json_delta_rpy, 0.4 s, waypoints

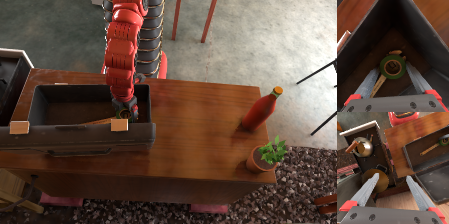R 712 -310 351, 0 0 -100, 31 95 0, 80. L 647 105 30, 0 0 -100, 50 86 0, 71. Camera 1080 238 849, -50 2 -87, -11 99 9

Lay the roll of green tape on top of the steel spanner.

{"right": {"position": {"x": 0.0, "y": -0.1, "z": -0.2}, "rotation": {"roll": -0.1, "pitch": 0.0, "yaw": 0.0}}, "left": {"position": {"x": -0.1, "y": 0.2, "z": -0.2}, "rotation": {"roll": -0.4, "pitch": 0.0, "yaw": 0.0}, "grip": 1.00}}
